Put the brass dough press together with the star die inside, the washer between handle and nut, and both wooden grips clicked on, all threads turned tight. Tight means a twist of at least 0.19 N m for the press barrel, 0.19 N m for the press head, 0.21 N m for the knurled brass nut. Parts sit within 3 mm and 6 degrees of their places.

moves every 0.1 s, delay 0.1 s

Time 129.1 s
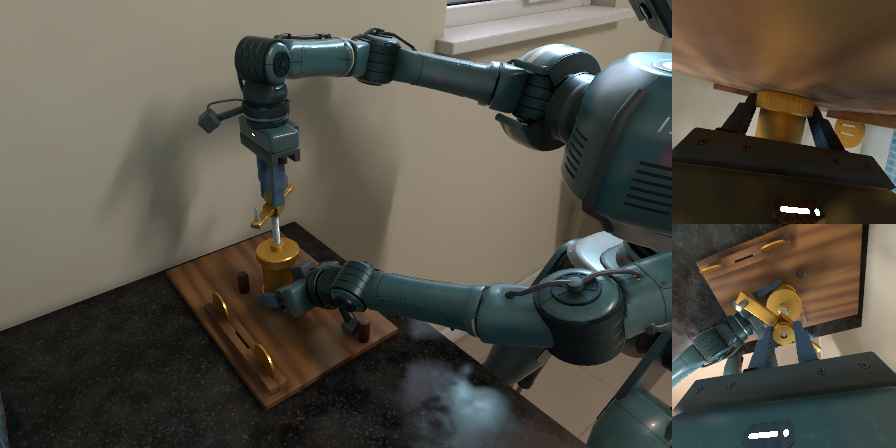C532 R477596417500600499454501589027e520552477 L474641417438551559431500427070e569592346

R500502500499553499500
R500502500499553499500
R500502500499553499500
R500502500499554499500e501498502
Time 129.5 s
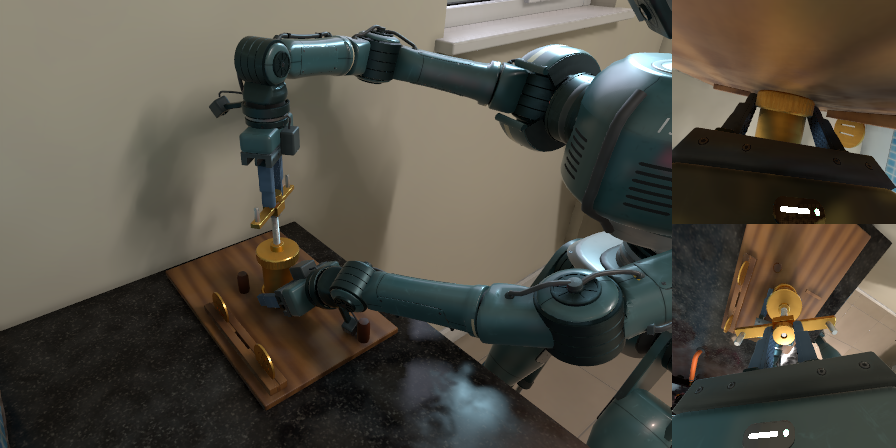C532 R477596417500600499541500591027e521551477 L474641417438551559431500427070e569592345

R500502500499554500500
R500502500499553500500
R500502500499553500500e501497502
R500501500499553500500
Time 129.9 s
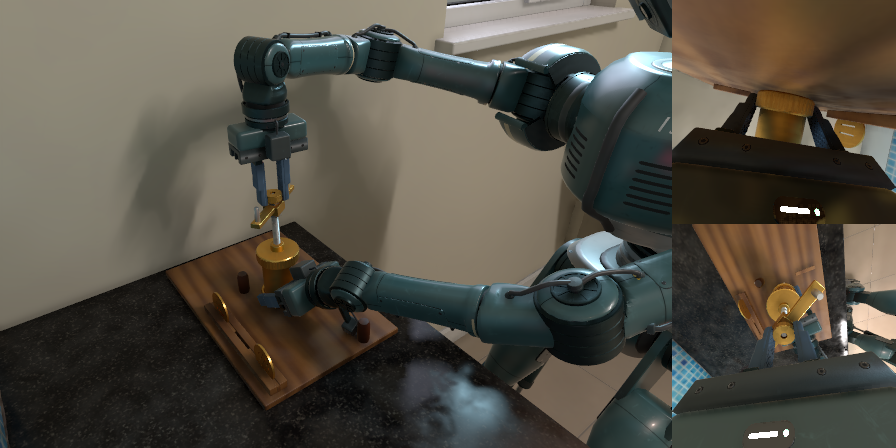C532 R477596417501600499590500543027e521551477 L474641417438551559431500427070e569592346

R500501500499548500500
R500500500499540500500
R500500500499523500500
R500500500500508500500
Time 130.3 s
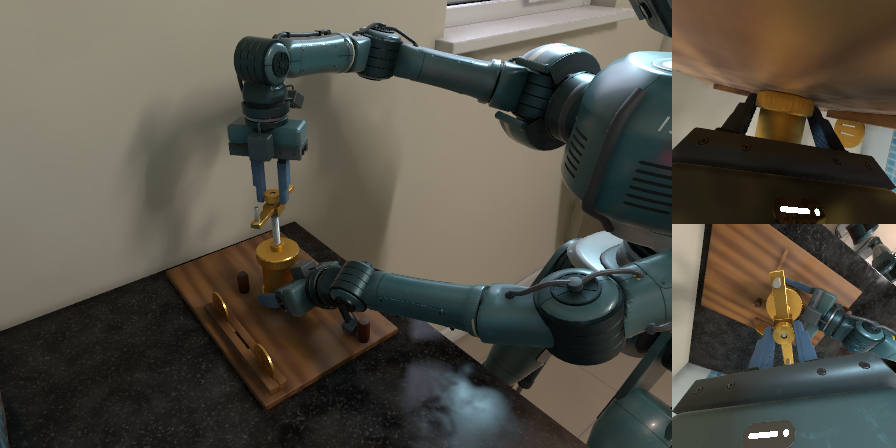C532 R477596417501600499595499470027e521550477 L474641417438551559431500427070e569592346

hold
hold
R500500500500499500511
R500500500500495500500
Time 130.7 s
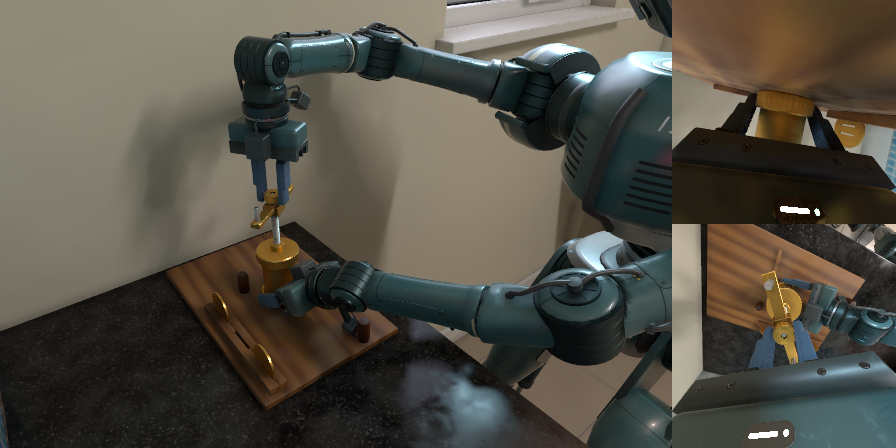C532 R477596417501600499594499467027e521550477 L474641417438551559431500427070e569592346

R500500500500482500500
R500500499500467500500e501499500
R500500499500456501500
R500500500500451501500
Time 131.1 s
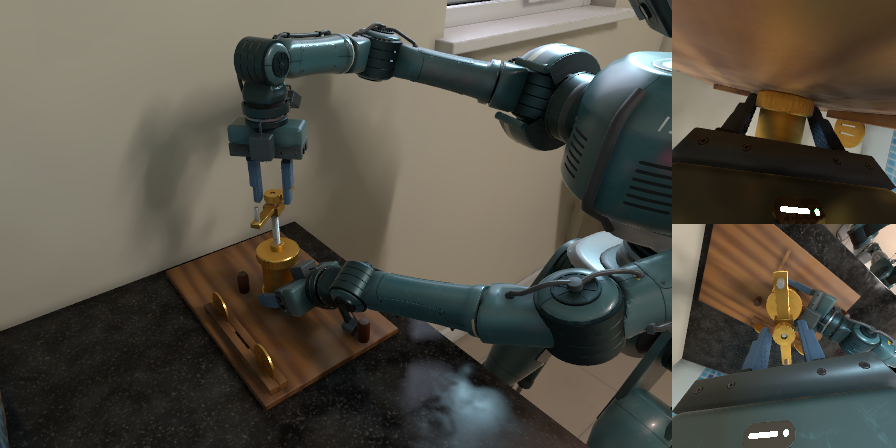C532 R477596417501600498600499493038e521550477 L474641417438551559431500427070e569592345

R500500501501449500500
R500500500501447500500e500499499
R500500499500447501500
R500500499500448501500
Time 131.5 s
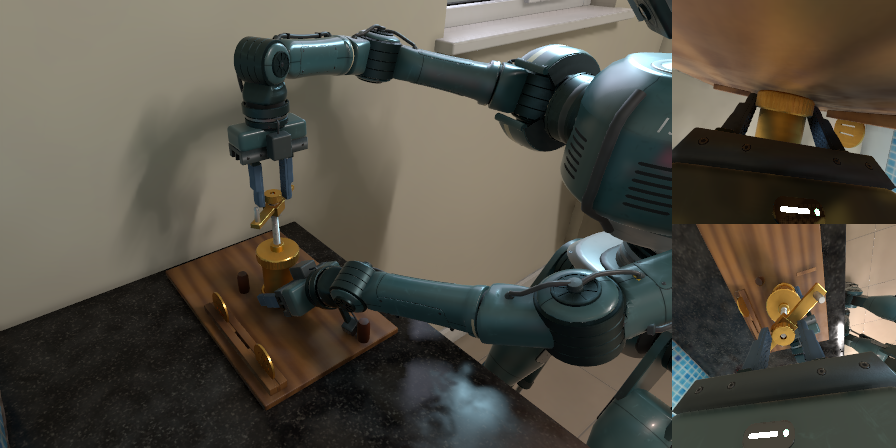C532 R477596417501600499577500564038e521551477 L474641417438551559431500428070e569592345

R500500500500448500500
R500500500500447500500
R500501500501447501500e500500500
R500500500501448501500
